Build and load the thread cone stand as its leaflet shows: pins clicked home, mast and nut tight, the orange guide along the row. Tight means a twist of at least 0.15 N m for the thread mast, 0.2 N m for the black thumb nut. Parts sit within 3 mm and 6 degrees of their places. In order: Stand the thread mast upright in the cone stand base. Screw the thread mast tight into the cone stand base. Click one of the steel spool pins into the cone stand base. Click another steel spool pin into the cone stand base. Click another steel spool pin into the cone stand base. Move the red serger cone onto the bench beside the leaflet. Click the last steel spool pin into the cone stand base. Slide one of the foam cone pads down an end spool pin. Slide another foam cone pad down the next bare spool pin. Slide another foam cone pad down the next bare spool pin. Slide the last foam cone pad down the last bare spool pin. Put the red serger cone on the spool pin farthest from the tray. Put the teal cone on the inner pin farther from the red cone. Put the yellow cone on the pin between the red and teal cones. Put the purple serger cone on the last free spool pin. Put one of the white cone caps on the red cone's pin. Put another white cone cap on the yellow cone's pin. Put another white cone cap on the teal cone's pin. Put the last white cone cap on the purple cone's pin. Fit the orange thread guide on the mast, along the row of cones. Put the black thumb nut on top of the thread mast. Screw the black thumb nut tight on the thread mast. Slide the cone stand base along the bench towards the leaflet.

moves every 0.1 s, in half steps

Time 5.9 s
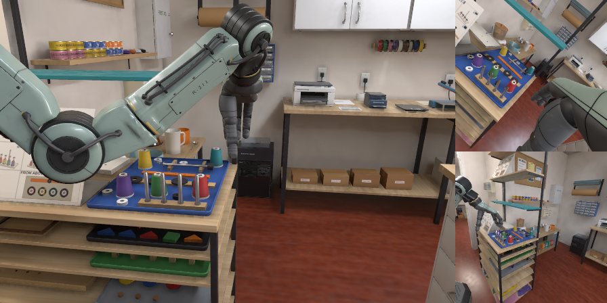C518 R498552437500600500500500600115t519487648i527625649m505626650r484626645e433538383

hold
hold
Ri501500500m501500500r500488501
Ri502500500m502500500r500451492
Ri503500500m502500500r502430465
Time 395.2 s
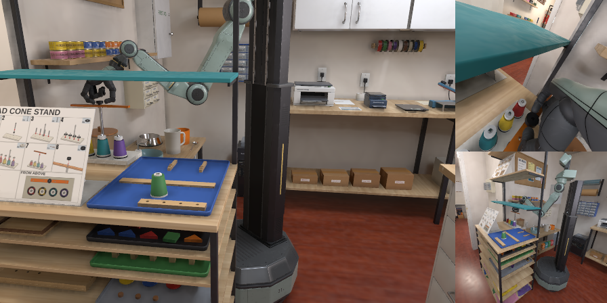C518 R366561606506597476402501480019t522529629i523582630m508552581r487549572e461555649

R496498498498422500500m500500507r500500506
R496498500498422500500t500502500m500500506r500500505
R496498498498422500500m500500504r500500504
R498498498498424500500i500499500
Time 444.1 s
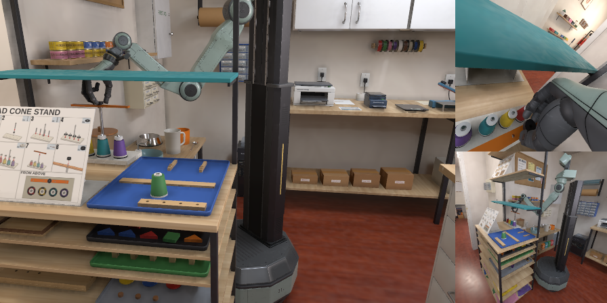C518 R366557605503600495414500449023t520530648i531570650m509574650r487548580e454550647

R502500500502530502500i500495500m500499500
R500500500502530500500i500495500
R500500500500530500500t500502500i499499500
R502500500500530500500t501515497i498495497m499493497r500500498
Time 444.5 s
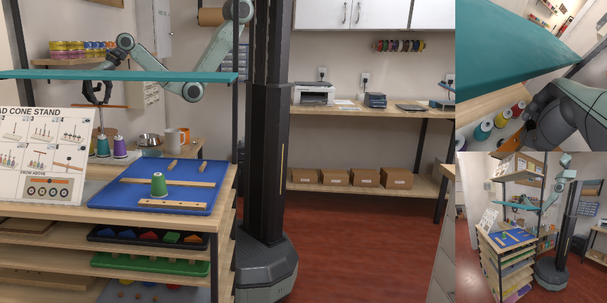C518 R366557604501600494404500473019t520531648i531565650m509574650r487548580e457552645

R502500500500530500500t502526493i497490495m499487494r500500496
R502500502500530500500t503531489i497486494m499483492
R502498502502530500500t503529490r500500496
R502498502502530500500t501523492i498491497m498481492r500500497
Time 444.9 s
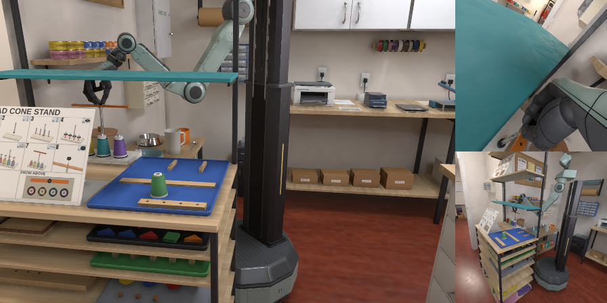C518 R366557604500600495400500496006t521541647i528556646m509575650r487548575e458552641

R500498500500530500500t501524491i499496499m498478490r500500497
R500500502500526500500m498477489r500500497
R502500502502516500500t502526490i500496499m498474489r500501497
Rt502527490m496474488r500501497
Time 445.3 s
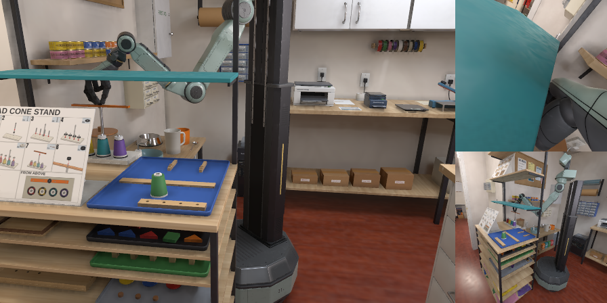C518 R366556604499600495401500512005t520540647i529554647m513575651r487549571e459551639

hold
Rt502525491i498493497r500501498
hold
R502498500500500500500r499501498
hold
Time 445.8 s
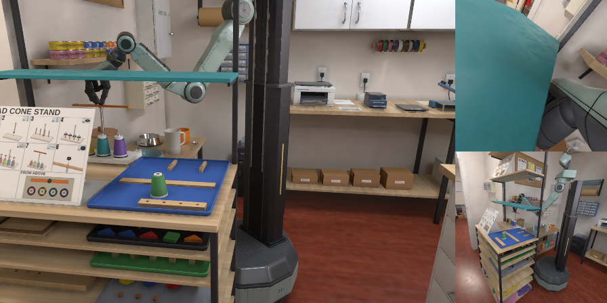C518 R366556604499600495401500511003t518542647i528553646m502575651r487550569e459551639

R502500502
hold
Rt502517495i499496498m504480491r500501500
Rt501505498i500499499m502495498r500501500
Rt500500499i500501500m499500500r500499500
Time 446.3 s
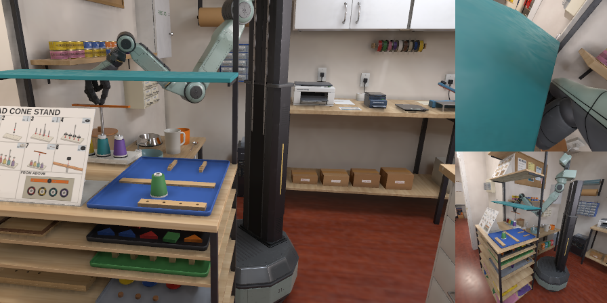C518 R366556604499600495401499511004t518541647i529553646m505575652r486551567e459551639

Rt499500500m498500500r500499500
R502500502t499500500i500501500m499500499
Rt500499500i500501500m499500499
Rt500497500i500503500m499502499
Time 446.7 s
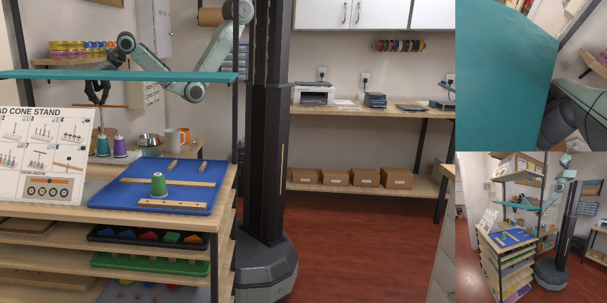C518 R366556604499600495401499512008t518539647i529554647m502578652r486550568e459551639

Rt500492501i501512502m501505499r500499504
Rt500488501i504526504m503508498r500499506
Ri503531503m504506499r501498508
Rt501496501i501525501m504502500r501499507
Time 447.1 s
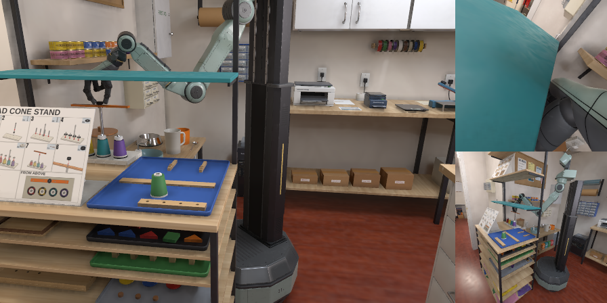C518 R366556604499600495401499512030t519530648i531572649m504584650r486549572e459551639

Rt501501500i499507500m503499500r500500505
Ri499497500m502497500r500500503
Rt500502500i500495501r500500502
hold
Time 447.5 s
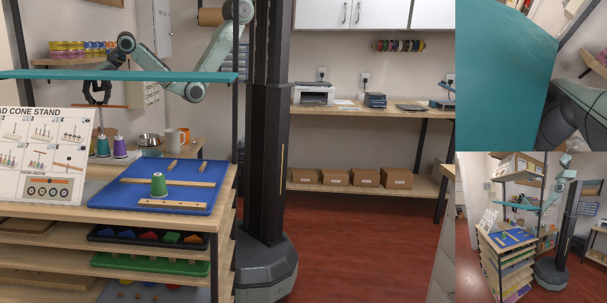C518 R366556604499600495401500512036t519529648i531584650m508583650r487548579e459551639

hold
hold
R501502508500470498500
R503502516500438498500t500499500
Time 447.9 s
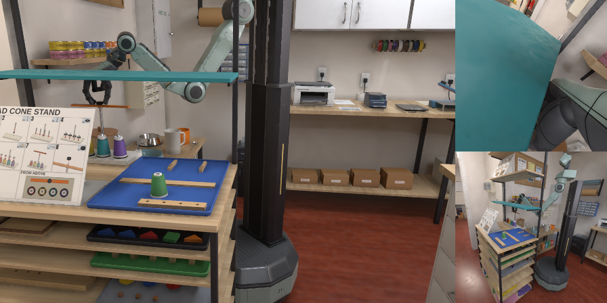C518 R366557605500600495400500502034t519530649i531583650m508583650r487548580e458552640

R503500514498428500500
R500500506498428500500
R498500502500428500500
R498500500498434500500
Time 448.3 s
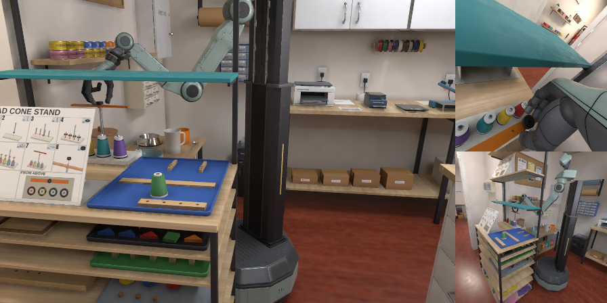C518 R366557607503600496414500449035t519529649i531583650m508583650r487548580e455551648

R498500500498460500500
R500498502498486500500
R502498500m500501500
hold
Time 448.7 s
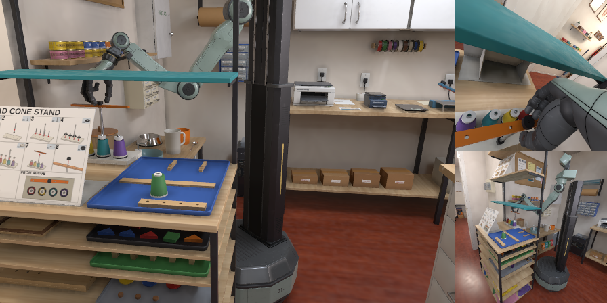C518 R366557607503600496425500434035t519529649i531583650m508583650r487548580e452550649

hold
hold
Rt500504500i500495500m500496500
Rt500505500i500494500m500495500
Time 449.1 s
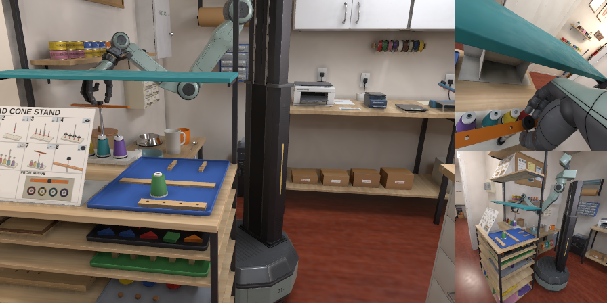C518 R366557607503600496424500435034t519529649i531582650m508582650r487548580e452550649

R500500500t500505500i500494500m500495500
Rt500504500i500493500m500495500
Rt500504500i500498500m500495500
Rt500504500m500495500
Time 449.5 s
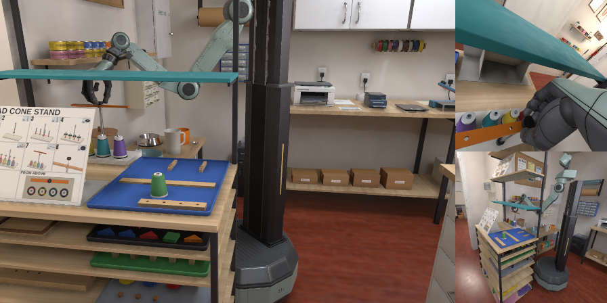C518 R366557607503600496424500435022t519535649i531576651m508576650r487548580e452550649

Rt500500499i499496499m500499500
Rt501511496i498490497m500495497r500500498
Rt502521493i498485495m499490495r500500496
Rt503525492i498484495m499488495
Rt503526491i497484495m499488495r500500496
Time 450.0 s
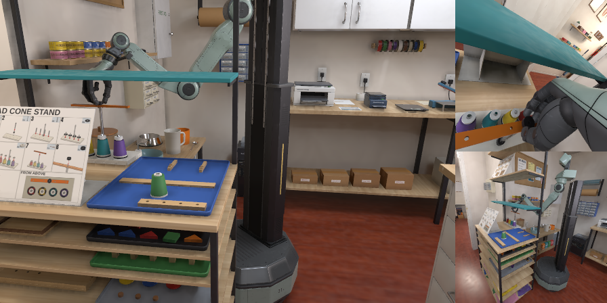C518 R366557606503600496424500435018t519537648i531574650m508574649r487549577e452550649

Rr500500497
Rt504529489i496483494m500486494r500500497
Ri497482494r500501497
Ri497482493r500501497
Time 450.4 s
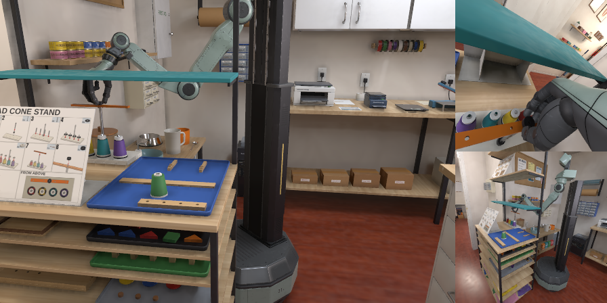C518 R366557606503600496425500434017t519538648i531574650m508574649r487549572e452550649

Rr500501497
R500500500502502500500
R500500502500512500500r500501498
R500498502500524500500
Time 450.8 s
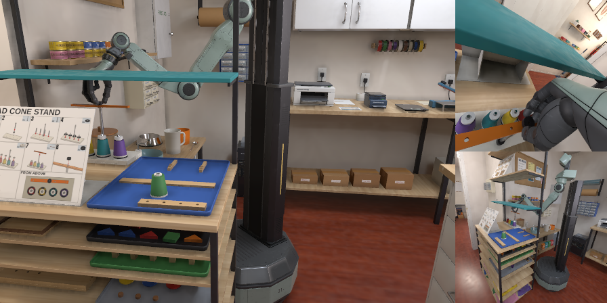C518 R366557606503600496422500437017t518538648i531573650m508574649r487550569e453550649

R500498502500530500500
R500500502500530500500t507530489i497483494r500501499
R500500502500530500500
R500500502502530500500
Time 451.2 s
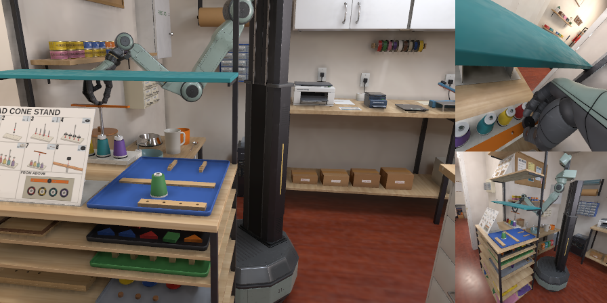C518 R366557606502600495410500456017t515538648i532573650m509575650r487551568e456552647

R500500502502530500500t511529489m498484492
R500500500500528500500
R500500502500522500500
R500498502500514500500t514530489
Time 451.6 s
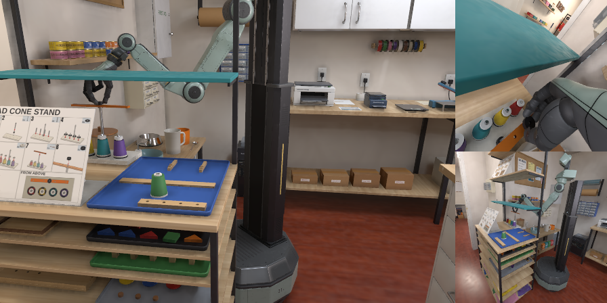C518 R366557606501600495403500475017t513538647i532572650m507575650r487551568e458552645

R500498502500510500500
R500500502502512500500
R500500502502512500500t515530489
R500498502500510500500
